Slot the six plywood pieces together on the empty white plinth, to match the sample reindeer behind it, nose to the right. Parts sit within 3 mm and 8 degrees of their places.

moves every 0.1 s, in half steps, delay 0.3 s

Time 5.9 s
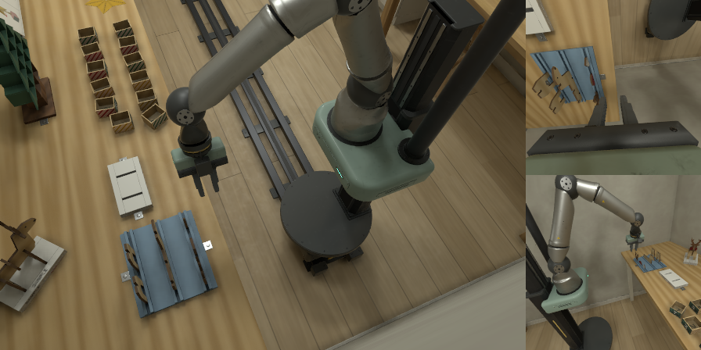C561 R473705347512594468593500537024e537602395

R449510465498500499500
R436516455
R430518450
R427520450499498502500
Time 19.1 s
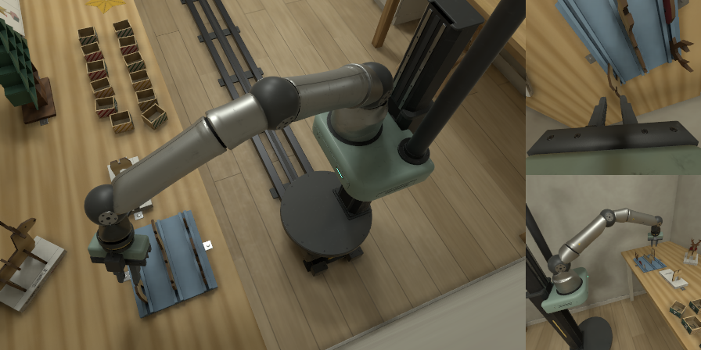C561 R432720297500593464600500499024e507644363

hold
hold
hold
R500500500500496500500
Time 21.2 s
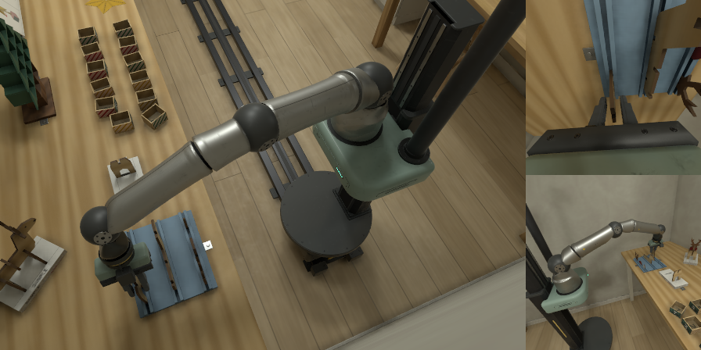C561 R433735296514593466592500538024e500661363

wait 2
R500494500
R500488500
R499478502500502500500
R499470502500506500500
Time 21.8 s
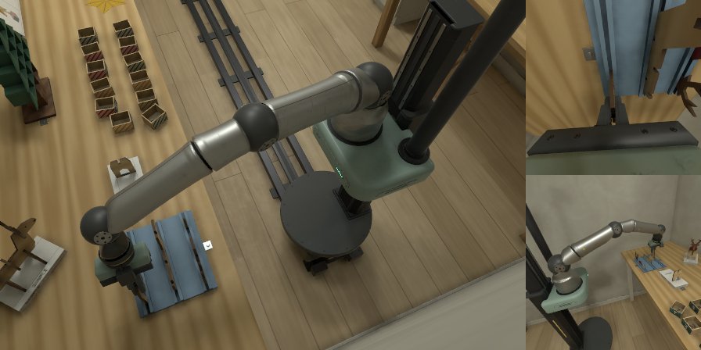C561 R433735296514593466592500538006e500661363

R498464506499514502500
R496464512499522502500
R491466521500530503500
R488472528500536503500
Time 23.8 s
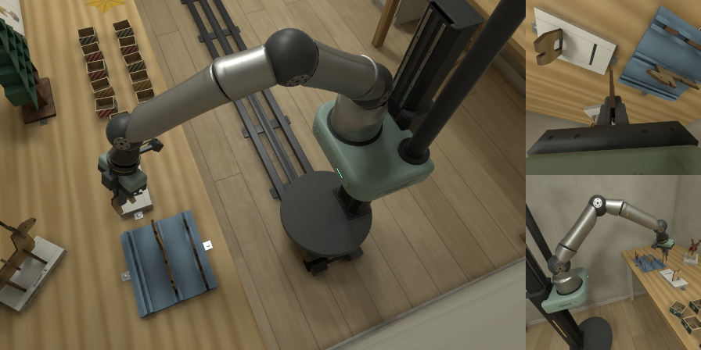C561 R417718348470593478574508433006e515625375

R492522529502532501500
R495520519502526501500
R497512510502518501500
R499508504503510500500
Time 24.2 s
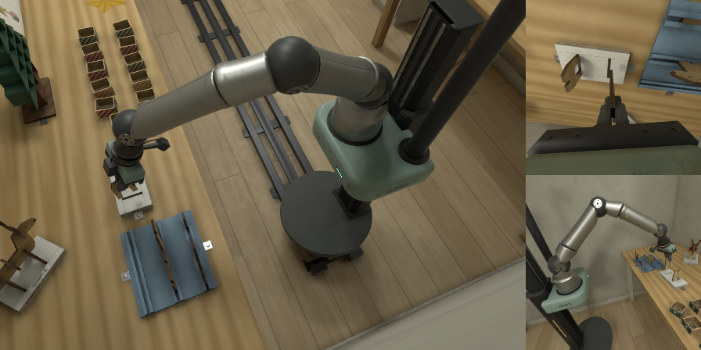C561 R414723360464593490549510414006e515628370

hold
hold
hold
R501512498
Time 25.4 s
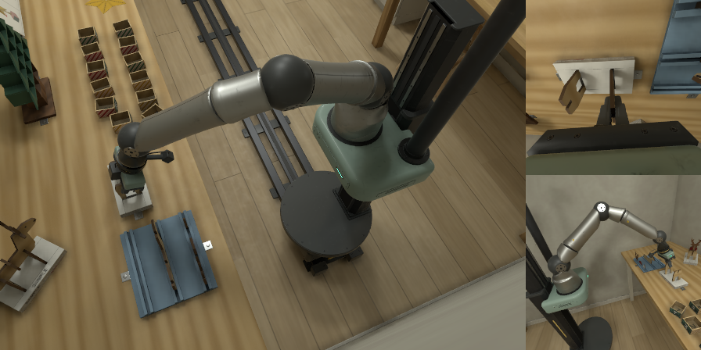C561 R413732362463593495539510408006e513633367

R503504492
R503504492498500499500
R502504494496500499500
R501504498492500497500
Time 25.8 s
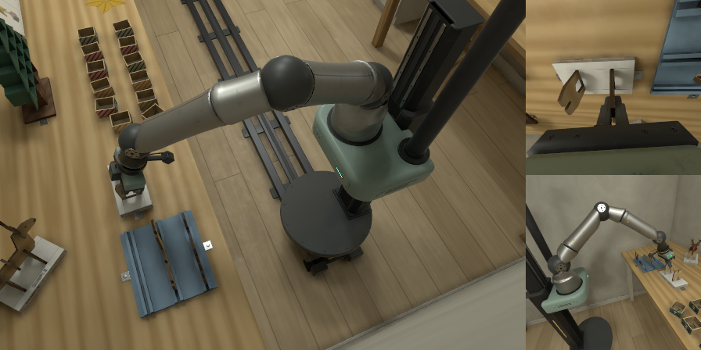C561 R413732362462593495539511408006e513633367

R499506502489500494500
R498508503488500496500
R499508504490500497500
R499510504492500497500
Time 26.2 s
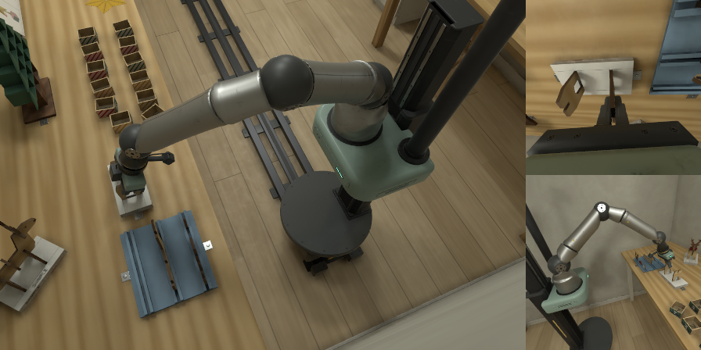C561 R413733362464593493538508408006e512633369

R499508502
R499504502498500499500
R500502500
hold
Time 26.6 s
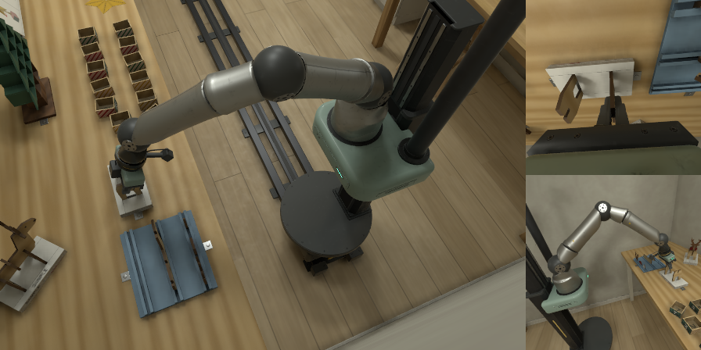C561 R413735363467593486538500408006e509632373

hold
R500502500500500500518
hold
hold
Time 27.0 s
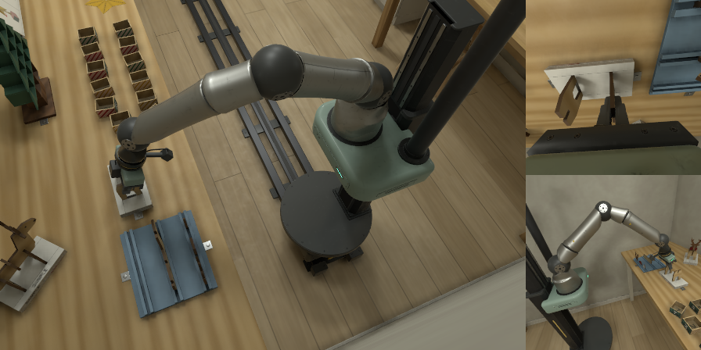C561 R413735363467593486538500408006e509632373

hold
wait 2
R500492500
R500482500
R500466500500498500500
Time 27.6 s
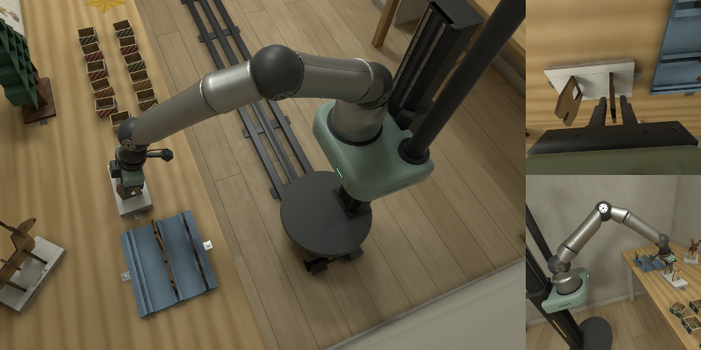C561 R413735363467593486538500408024e509632373

R501452498500494500500e517482501
R505438494500488500500
R508432486500482500500
R512434479500474500500
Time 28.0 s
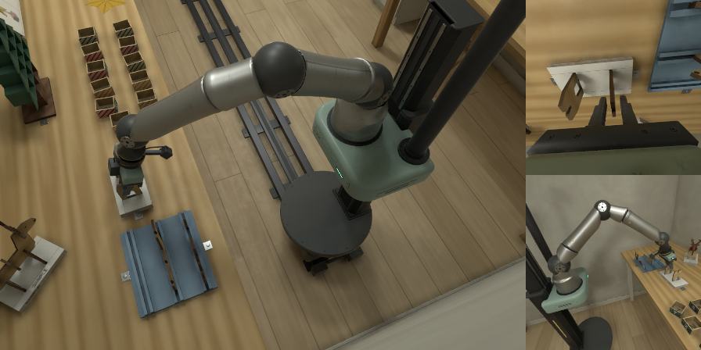C561 R413730363467593485540500408024e511629374

R519444466501466498500
R529460454501464498500
R535476446500464500500
R540492437500464500500
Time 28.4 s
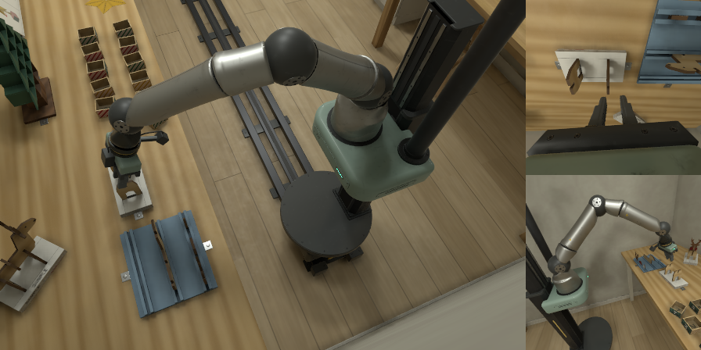C561 R415717360469593481552500414024e515624376

R542504431501464498500
R546518426501464498500e506502482
R547526425500464500500e506506479
R548534426500464500500e502510481
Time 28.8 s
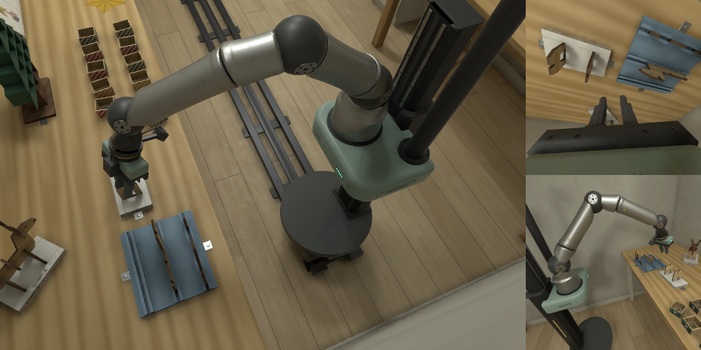C561 R422711348475593474573500432024e518620378

R546540429501464498500
R542542434501464498500
R540544437500464500500
R535544446500464500500
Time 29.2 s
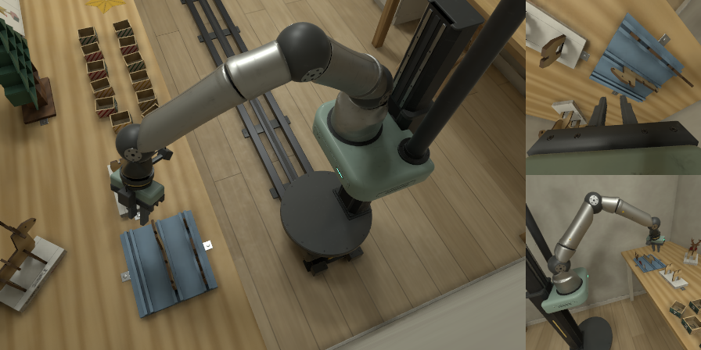C561 R434718330485594469591500458024e519622373

R529540457500466500500
R521534471500468500500
R515526481500472500500
R509518489500482500500
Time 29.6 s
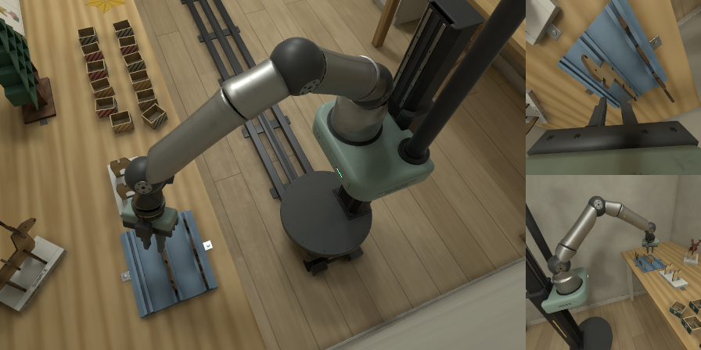C561 R442727317495594467599500485024e516628370

R505510494500490500500
R501504498500494500500
hold
hold
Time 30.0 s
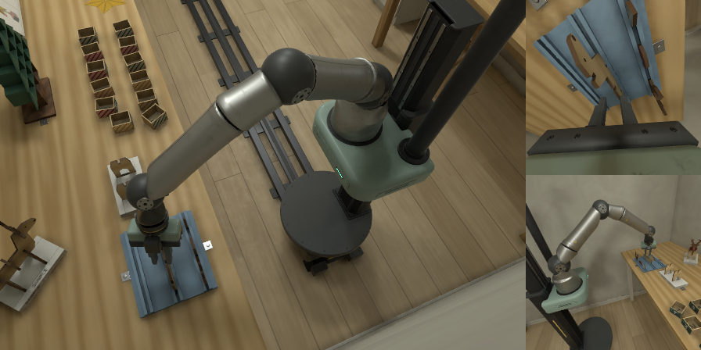C561 R445732313500594466600500502024e514631369

hold
R500502500500498500500
R502504501500492500500
R503506500498484499500
R503508500498478499500
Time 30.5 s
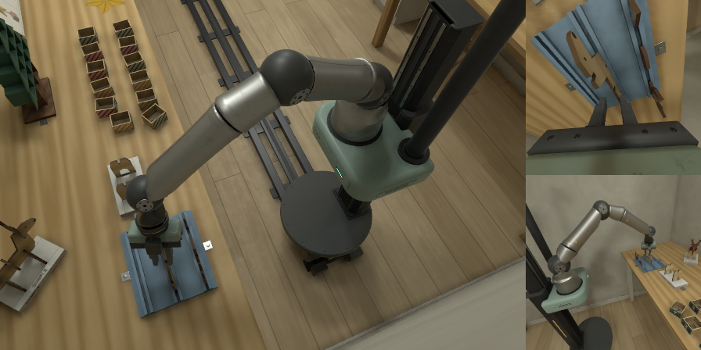C561 R445733313501594466600500505024e513631369

R502514501500472500500e485520496
R502518501501468498500
R503522500500472500500
R502528501500480500500
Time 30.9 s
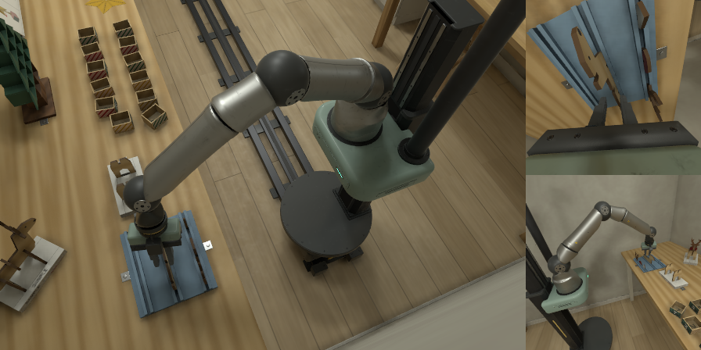C561 R446734313506594466598500519024e510634369

R502528501500488500500
R500528500
R500518500500498500500
R501510498
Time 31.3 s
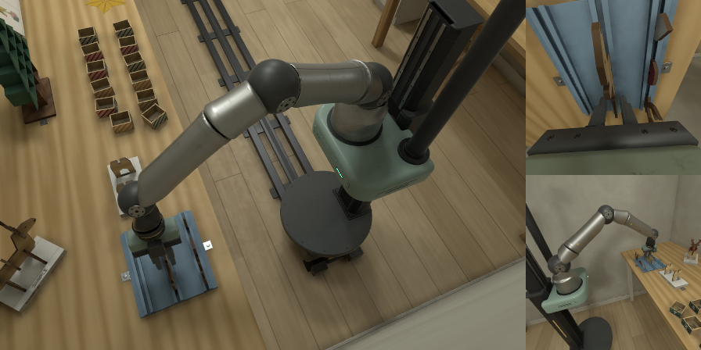C561 R446739313513594468593500536024e507638369

R500504500
hold
R500500500500500500476
hold
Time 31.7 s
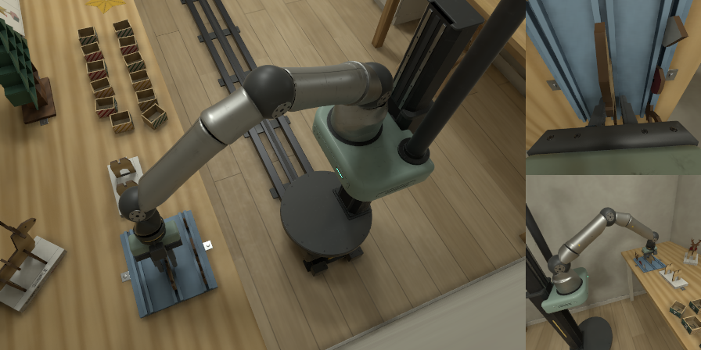C561 R446743313514594469592499539024e506641369

hold
hold
hold
hold
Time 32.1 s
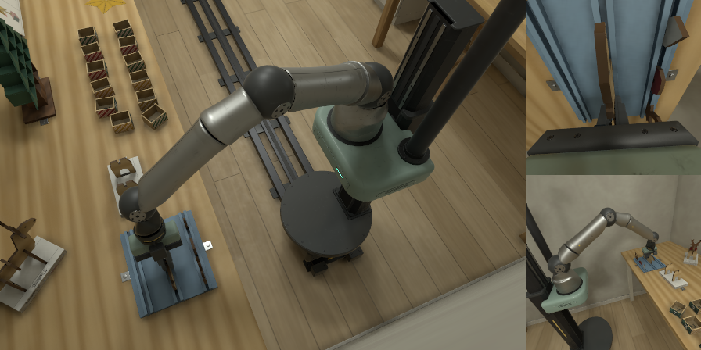C561 R446743313514594469592500539005e506641369

R500494500
R500486500
R499474502
R497464508
R488448521
R480438535
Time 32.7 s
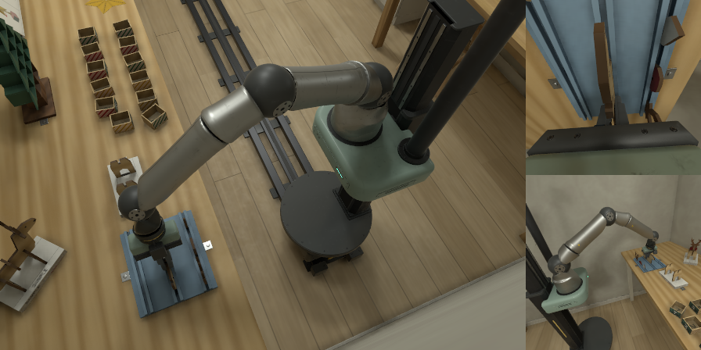C561 R446741313514594469592499539005e506640369

R466438552
R459444567
R455450576
R452454580e487492536
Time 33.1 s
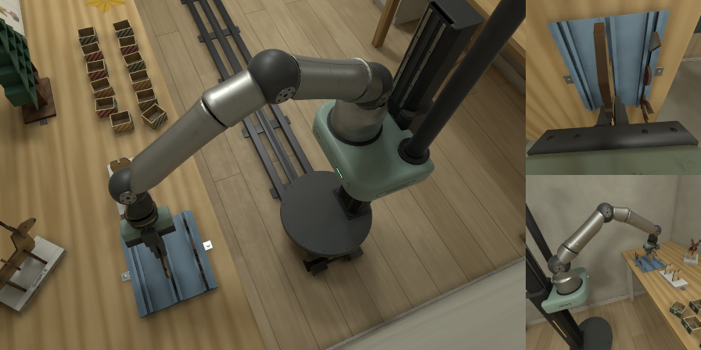C561 R443729319513594469592500539005e508635373

R451460581e484498533
R450466583e480504538
R447472586e476510540
R447476586e473516540
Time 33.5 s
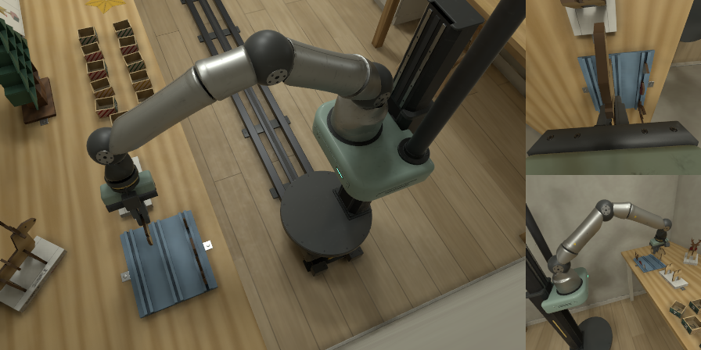C561 R433718336513594469592500539005e505631381

R450484583
R454492578
R461502566
R469510552
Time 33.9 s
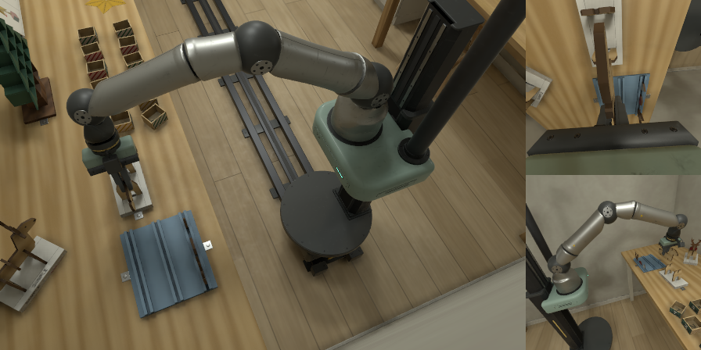C561 R420712357514594469592500539005e498635392

R480514535
R488516521
R494512508
R496508505
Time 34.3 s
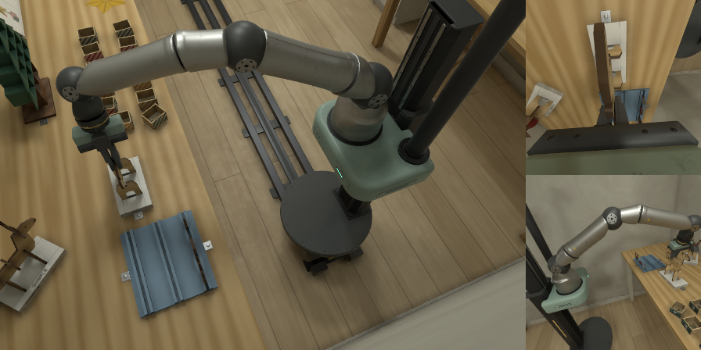C561 R413713368514594469592499539005e493640397

hold
hold
hold
R501506498
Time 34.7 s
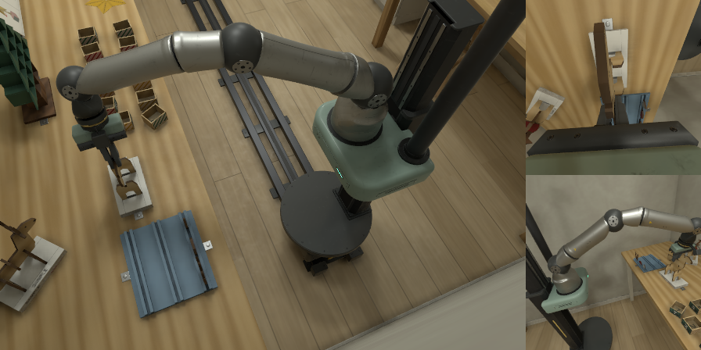C561 R411715370514594469592499539005e492642399

R501514498
R501520498499500502500
R500522500
R500520500
R500518500
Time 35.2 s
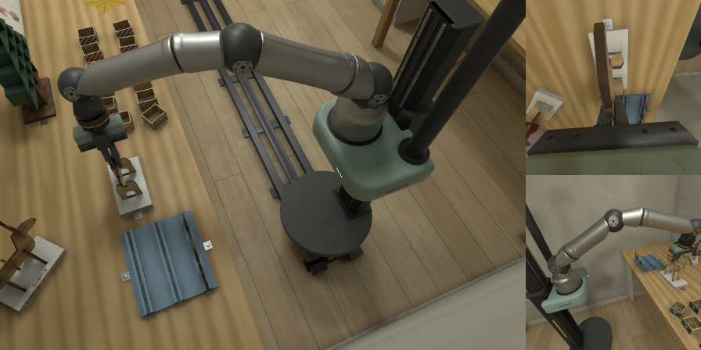C561 R412717370513594469592500539005e491642399

R500520500
R500524500
R500526500
R500526500
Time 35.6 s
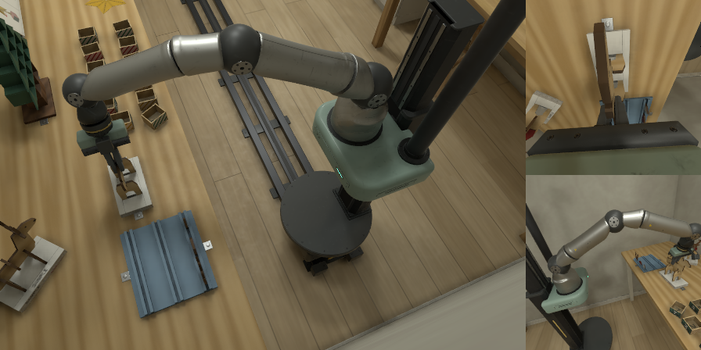C561 R412721370513594468592500539005e491643399

R500522500
R500516500
R500508500
hold
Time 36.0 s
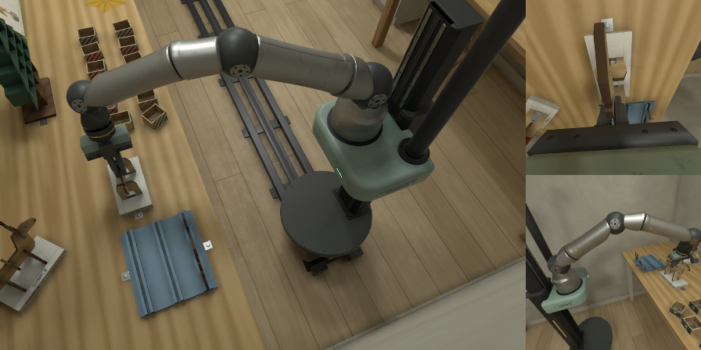C561 R412727370513594468592500539005e490645399

hold
R500502500500500500519
hold
hold
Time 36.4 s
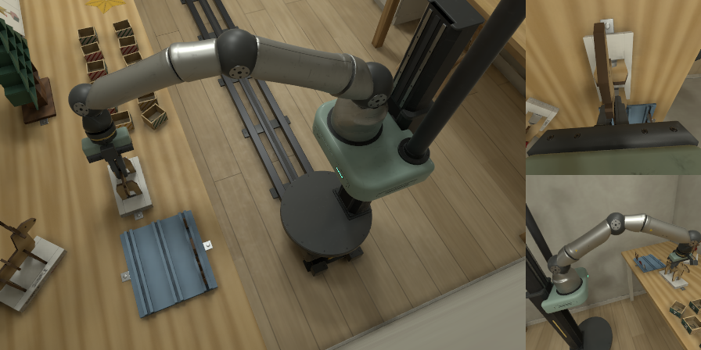C561 R412729370513594469592500539005e490646399

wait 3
R500494500
R500486500
R501470498
R505458494
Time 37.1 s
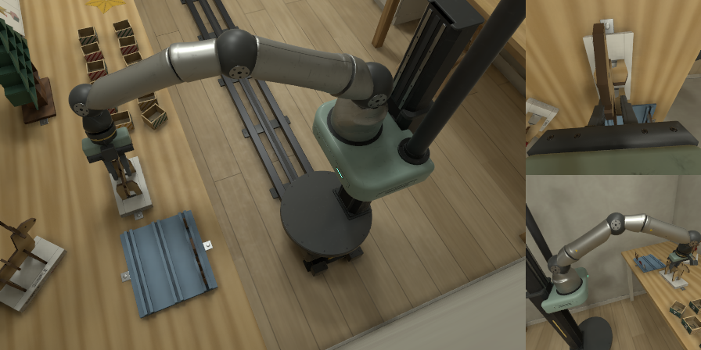C561 R412729370513594469592500539024e490646399

R516454482e521470483
R530458468e529460477
R545470449
R557488441503500500500
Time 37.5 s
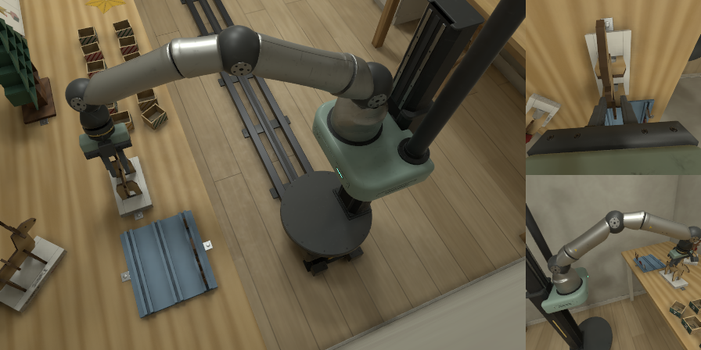C561 R413722369513594468592501538024e492641397

R565504431
R567516428
R566524430
R564528428502500501500
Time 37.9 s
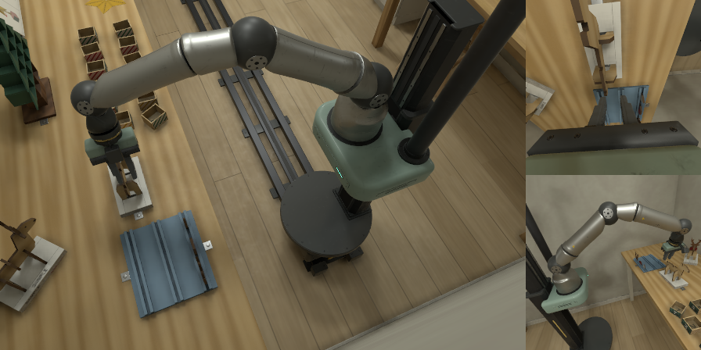C561 R424717358513594469592500539024e501631391

R562532432
R561534436e527492463
R555536444
R546536452
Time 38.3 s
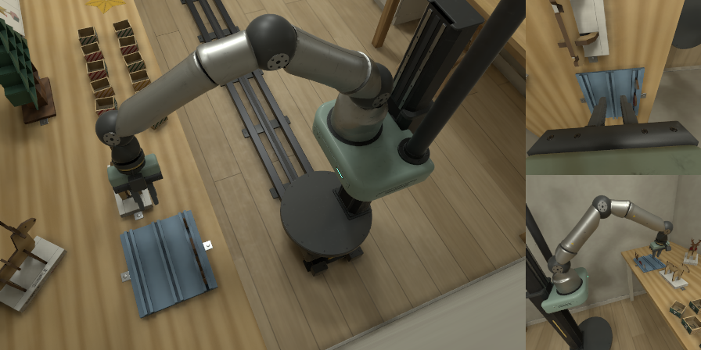C561 R437722344512595470592500538024e507626386

R533532465
R521526476
R511518486502500501500
R504510495
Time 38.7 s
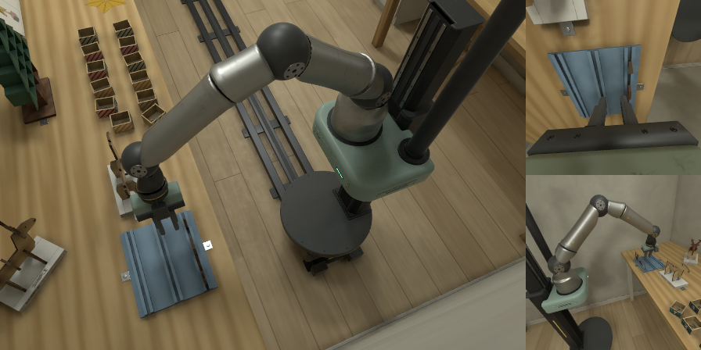C561 R450731330512595470592500538024e512626378

R501504498
hold
hold
R506502502
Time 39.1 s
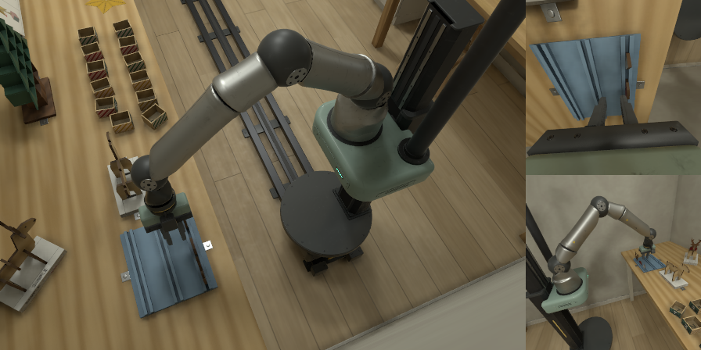C561 R452734327512595471592501538024e512627377

R513506506
R523512510
R527518511501500498500
R527526511
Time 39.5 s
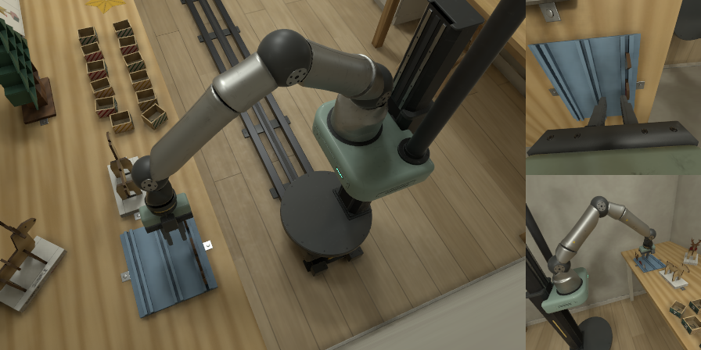C561 R452734328512595471592501538024e512626377

R521532509
R511532506
R503526502
R502518501
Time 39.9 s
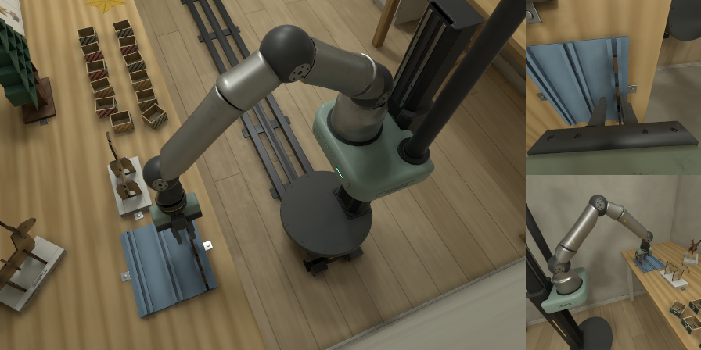C561 R458738330512595471592500538024e513625377

R500508500
hold
hold
R500500500500500500476
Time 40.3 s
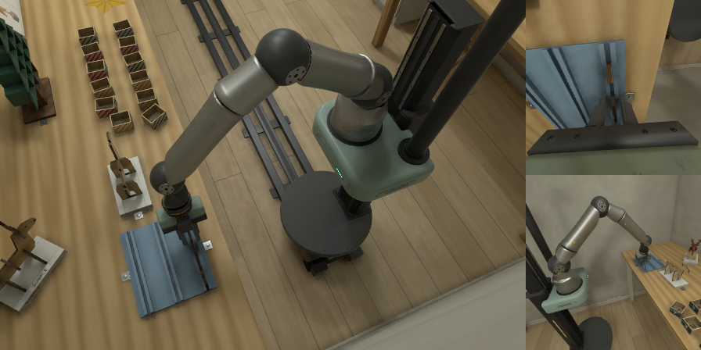C561 R459744331512595471592500538024e511627377

hold
hold
hold
hold
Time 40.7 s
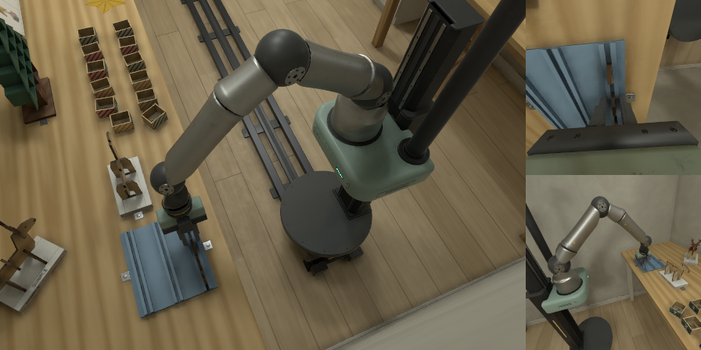C561 R459744331512595471592500538007e511627377

hold
R500494500
R500488500
R500478500500502500500
R499470502500506500500
R495464503500514500500
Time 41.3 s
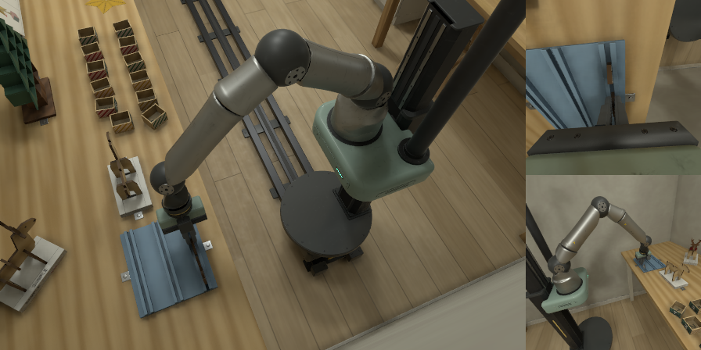C561 R459744331512595471592500538005e512626377

R489460507500522500500e523476503
R484460513500530500500e523476503
R478462518500534500500e521478506
R470462528500536500500e518482509
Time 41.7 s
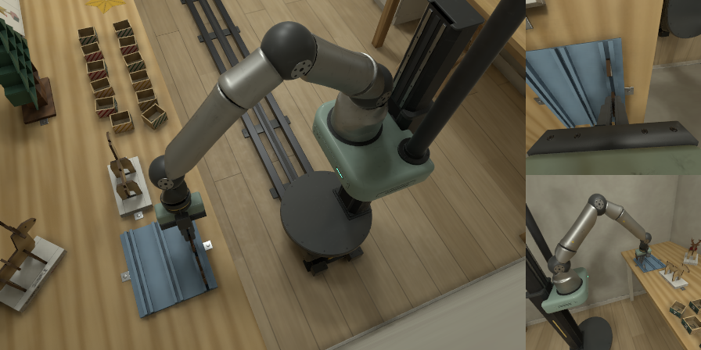C561 R459738331510595471594500533005e515623378

R464460533500538500500
R460462537500538500500
R454462542500538500500
R451464546500536500500
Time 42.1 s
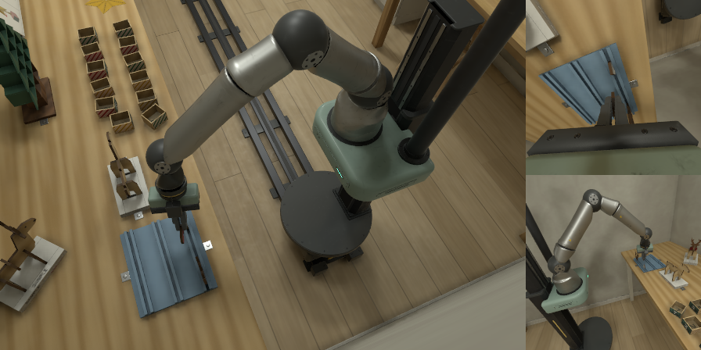C561 R454729335502595469600500508005e519618380

R449466549500536500500
R446468552500538500500
R445470553500538500500
R446474552502538501500
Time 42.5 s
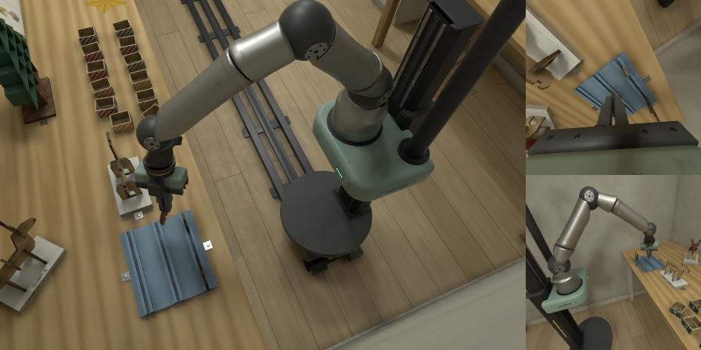C561 R444720344494595469598500479005e521616383

R447480550502538501500
R450482547500536500500e489510494
R453486547500538500500
R459494542500538500500
